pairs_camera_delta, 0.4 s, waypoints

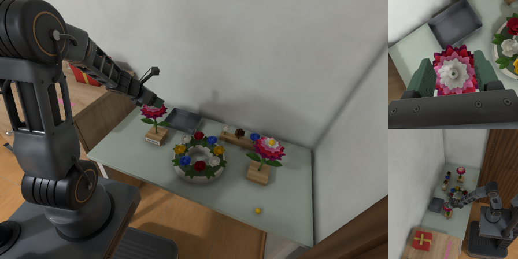R -163 -123 826, 46 18 87, 70 52 -48, 59. Camera 720, 5 -72 -69

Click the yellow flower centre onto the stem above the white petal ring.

position x=+55 y=-2 z=-50 rotation rx=+0.2 ry=+1.8 rz=+0.1
